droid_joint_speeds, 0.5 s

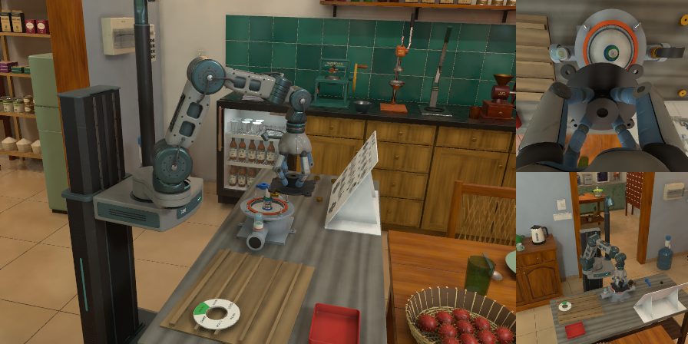R joints 39 -76 15 96 1 68 -14, 500 122 202, 1 0 -100, 64 77 1, 43, tips 0 -31 156, 32 0 157, 0 32 157, -31 0 157. Torso joints 581. Base. Camera 815 -1187 705, -30 89 -34, 94 33 3

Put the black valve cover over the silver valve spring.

[0.04, -0.36, -0.34, 0.42, -0.03, -0.09, 0.35, 0.82, 0.000, 0.000, 0.000, 0.000, 0.000, 0.000, 0.000, 0.000, 0.000, 0.000, 0.000, 0.000, 0.000, 0.000, 0.000, 0.000]
